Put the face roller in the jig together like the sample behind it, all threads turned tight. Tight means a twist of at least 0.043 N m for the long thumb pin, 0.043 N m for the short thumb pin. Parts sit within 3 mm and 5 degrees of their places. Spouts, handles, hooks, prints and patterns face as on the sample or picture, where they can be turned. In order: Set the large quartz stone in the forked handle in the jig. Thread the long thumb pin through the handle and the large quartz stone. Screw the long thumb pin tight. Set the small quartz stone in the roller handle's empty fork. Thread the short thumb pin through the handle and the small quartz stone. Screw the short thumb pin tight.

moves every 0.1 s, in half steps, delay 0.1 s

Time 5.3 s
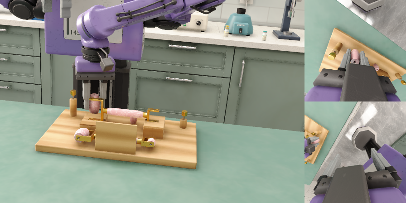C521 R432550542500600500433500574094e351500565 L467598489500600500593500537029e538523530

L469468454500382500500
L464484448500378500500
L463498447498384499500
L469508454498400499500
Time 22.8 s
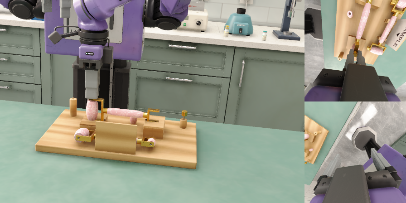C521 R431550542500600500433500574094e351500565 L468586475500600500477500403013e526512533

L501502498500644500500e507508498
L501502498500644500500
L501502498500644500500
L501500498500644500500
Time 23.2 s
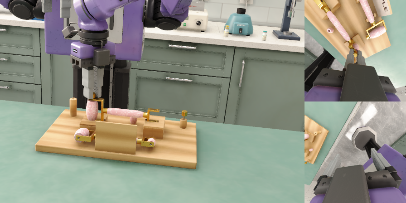C521 R431550542500600500433500574094e351500565 L469586475500600500412500453013e527513532

L501500498500632500500
L501500498500598500500
L500500500500564500500
L500500500498542499500
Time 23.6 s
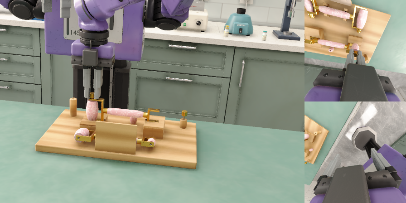C521 R431550542500600500433500574094e351500565 L469587475500600500401500514013e528515532

L496504505498536499500e517530488
L500500503497526500500e544568478
L503498500496514502500e543570477
hold
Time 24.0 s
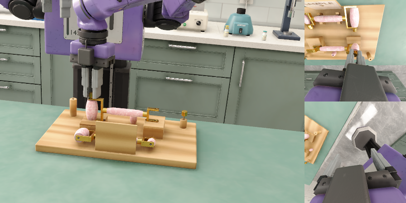C521 R431550542500600500433500574094e351500565 L468587475500600499405501531013e533522529

hold
hold
hold
L501498498500500500510
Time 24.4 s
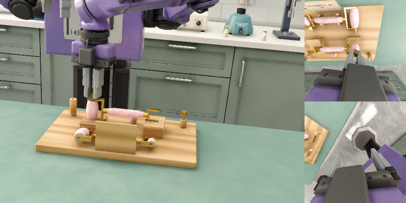C521 R431550542500600500433500574094e351500565 L469587475499600498405500531013e534524528

L501498498500500500508
L500500500
L497502500503482500500
L497502500504452498500
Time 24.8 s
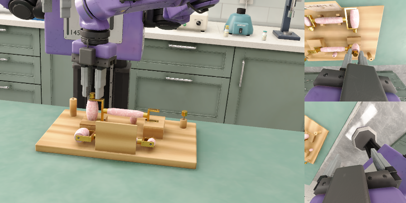C521 R431550542500600500433500574094e351500565 L469586475499600498404500529023e534524528

L498502499503414500500
L498500499500384500500
L500500500500366500500
L502498501500360500500
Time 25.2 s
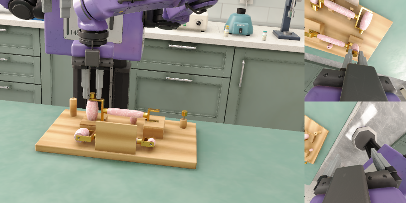C521 R431550542500600500433500574094e351500565 L468587474500600500404500471021e533525528

L502500501500358500500
L500500500499356502500
L500500500499356502500e505514496
L500498500499356502500
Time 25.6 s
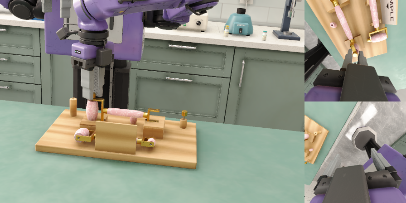C521 R431550542500600500433500574094e351500565 L469587474500600500458500409021e533526528

L500500500500358500500
L500500500500358500500
L499500502500358500500
L499500502500356500500
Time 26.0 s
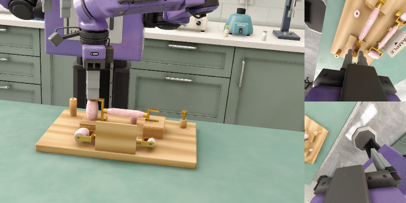C521 R431550542500600500433500574094e351500565 L469587474500600500539500408021e534528527

L500500500500356500500
L500500500500356500500
L500500500500356500500
L500500500498356499500
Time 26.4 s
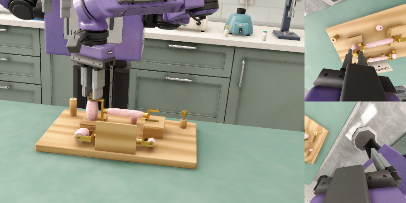C521 R431550542500600500433500574094e351500565 L469587474500600500595500468021e534529527

L500500500498356499500
L500498500500358500500e505518496
L500500500499358502500
L500500500499358502500
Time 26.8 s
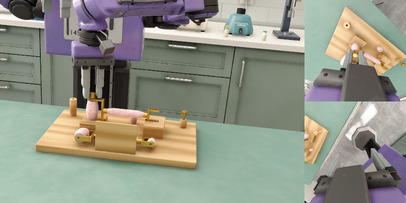C521 R431550542500600500433500574094e351500565 L468586474500600500587500549021e534532526

L502500501500378500500
L500500500500406500487
L500500500500442500500
hold
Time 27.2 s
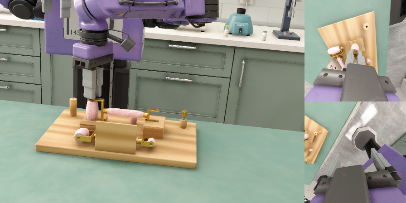C521 R431550542500600500433500574094e351500565 L469587474500600500543500590013e535534526

L500500500500490500500
L500500500500498500495
L500500500500522500500
L500500500500554500500
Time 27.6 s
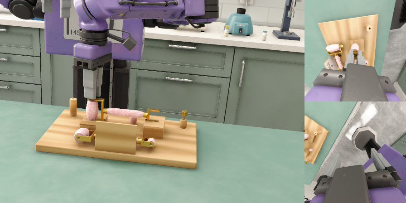C521 R431550542500600500433500574094e351500565 L469587474500600500541500591013e535534526

L500500500500590500500
L500500500500618500500
L500500500500634500500
L500502500500640500500
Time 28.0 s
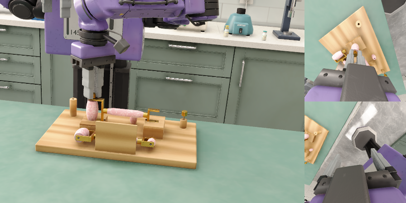C521 R431550542500600500433500574094e351500565 L469587474500600500586500551013e535532526

L500502500500642500500
L500502500500642500500
L500500500500642500500
L500500500500642500500
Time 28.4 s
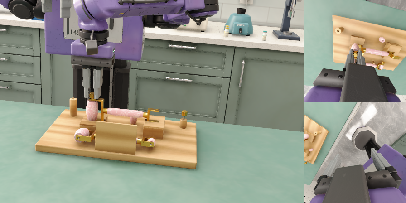C521 R431550542500600500433500574094e351500565 L469587474500600500596500471013e534529527

L500500500500644500500
L500500500500644500500
L500500500500644500500
L500500500500642500500
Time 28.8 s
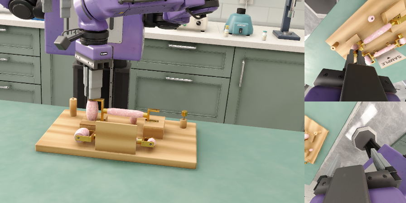C521 R431550542500600500433500574094e351500565 L469587474500600500542500409013e534527527

L500500500500642500500
L500500500500642500500
L500500500500644500500
L500500500500644500500
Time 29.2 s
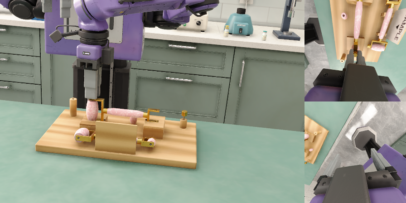C521 R431550542500600500433500574094e351500565 L469587474500600500461500408013e533526528

L500500500500644500500
L500500500500642500500
L500500500500642500500
L500500500500642500500
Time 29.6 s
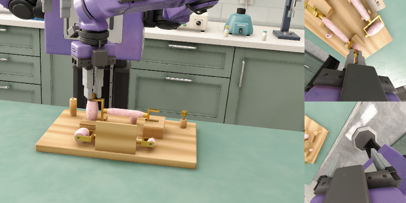C521 R431550542500600500433500574094e351500565 L469587474500600500405500468013e533525528

L500500500500630500500
L499502502500594500500e486468509
hold
hold
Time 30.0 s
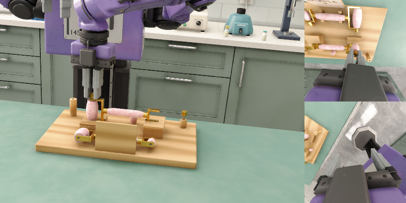C521 R432550542500600500433500574094e351500565 L469587475500600500404500528013e531521529

L500500500500504500500
hold
hold
hold
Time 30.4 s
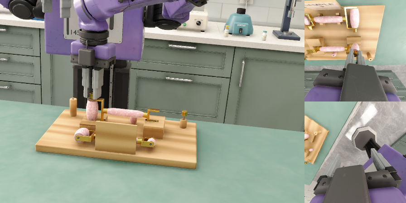C521 R431550542500600500433500574094e351500565 L469587475500600500404500530013e531520529

L500500500500500500510
L500500500500500500508
hold
hold
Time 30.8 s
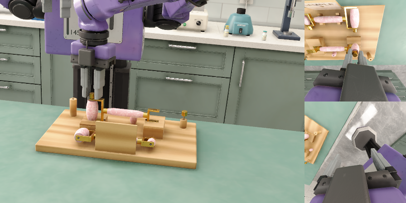C521 R431550542500600500433500574094e351500565 L469587474500600500404500530021e531520529

L500500500498490499500
L500500500498462499500
L500500500500430500500
L500500500500396500500e496494502
L500500500500374500500
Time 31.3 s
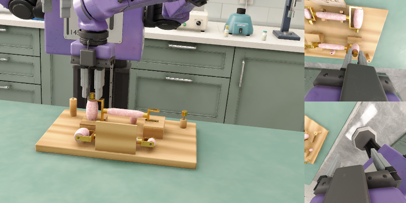C521 R431550542500600500433500574094e351500565 L469587474500600500400500505021e531520529

L500500500500362500500
L502500501500358500500
L502500501500358500500
L502500501499358502500
